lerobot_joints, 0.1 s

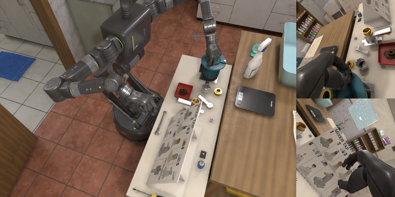R joints 110 106 -91 136 69 -51 9, 386 -392 1072, 43 -20 -88, 86 41 32, 35, tips 15 22 125, 24 72 126, 6 72 125, -10 40 66, -21 39 60. L joints 114 50 -116 110 86 -42 23, 486 151 975, 0 1 -100, -76 65 1, 4, tips 15 -37 124, 24 -55 126, 6 -55 125, -10 -42 59, -21 -41 53. Torso joints 284. Base. Camera 708 -831 1976, -33 46 -82, 85 53 -4
{"right_j1.pos": 109.8, "right_j2.pos": 105.8, "right_j3.pos": -91.4, "right_j4.pos": 136.1, "right_j5.pos": 69.2, "right_j6.pos": -50.8, "right_j7.pos": 9.1, "right_grip.pos": 37, "right_thumb_x.pos": 15.0, "right_thumb_y.pos": 21.6, "right_thumb_z.pos": 124.6, "right_index_x.pos": 23.6, "right_index_y.pos": 72.1, "right_index_z.pos": 125.8, "right_middle_x.pos": 6.3, "right_middle_y.pos": 71.9, "right_middle_z.pos": 125.1, "right_ring_x.pos": -9.8, "right_ring_y.pos": 40.1, "right_ring_z.pos": 66.2, "right_little_x.pos": -21.1, "right_little_y.pos": 38.7, "right_little_z.pos": 59.7, "left_j1.pos": 113.9, "left_j2.pos": 50.2, "left_j3.pos": -115.8, "left_j4.pos": 110.4, "left_j5.pos": 85.5, "left_j6.pos": -42.1, "left_j7.pos": 22.5, "left_grip.pos": 4, "left_thumb_x.pos": 15.3, "left_thumb_y.pos": -36.8, "left_thumb_z.pos": 124.4, "left_index_x.pos": 24.1, "left_index_y.pos": -55.3, "left_index_z.pos": 126.3, "left_middle_x.pos": 5.7, "left_middle_y.pos": -55.3, "left_middle_z.pos": 124.8, "left_ring_x.pos": -9.6, "left_ring_y.pos": -41.7, "left_ring_z.pos": 58.5, "left_little_x.pos": -21.4, "left_little_y.pos": -40.5, "left_little_z.pos": 53.2, "t1.pos": 284.2, "forward.pos": 0.0, "left.pos": 0.0, "turn_left.pos": 0.0}

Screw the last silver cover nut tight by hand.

{"right_j1.pos": 109.8, "right_j2.pos": 105.7, "right_j3.pos": -91.3, "right_j4.pos": 136.0, "right_j5.pos": 69.3, "right_j6.pos": -50.9, "right_j7.pos": 9.1, "right_grip.pos": 37, "right_thumb_x.pos": 15.2, "right_thumb_y.pos": 21.2, "right_thumb_z.pos": 124.5, "right_index_x.pos": 23.6, "right_index_y.pos": 72.1, "right_index_z.pos": 125.7, "right_middle_x.pos": 6.2, "right_middle_y.pos": 71.2, "right_middle_z.pos": 125.0, "right_ring_x.pos": -9.8, "right_ring_y.pos": 40.2, "right_ring_z.pos": 66.2, "right_little_x.pos": -20.8, "right_little_y.pos": 38.6, "right_little_z.pos": 59.8, "left_j1.pos": 104.7, "left_j2.pos": 51.0, "left_j3.pos": -105.0, "left_j4.pos": 102.1, "left_j5.pos": 106.1, "left_j6.pos": -47.2, "left_j7.pos": -16.5, "left_grip.pos": 0, "left_thumb_x.pos": 16.0, "left_thumb_y.pos": -42.1, "left_thumb_z.pos": 122.7, "left_index_x.pos": 22.5, "left_index_y.pos": -49.3, "left_index_z.pos": 124.3, "left_middle_x.pos": 5.8, "left_middle_y.pos": -52.8, "left_middle_z.pos": 123.8, "left_ring_x.pos": -9.6, "left_ring_y.pos": -41.8, "left_ring_z.pos": 58.3, "left_little_x.pos": -21.2, "left_little_y.pos": -40.5, "left_little_z.pos": 53.2, "t1.pos": 283.7, "forward.pos": -0.1, "left.pos": 0.0, "turn_left.pos": 0.0}
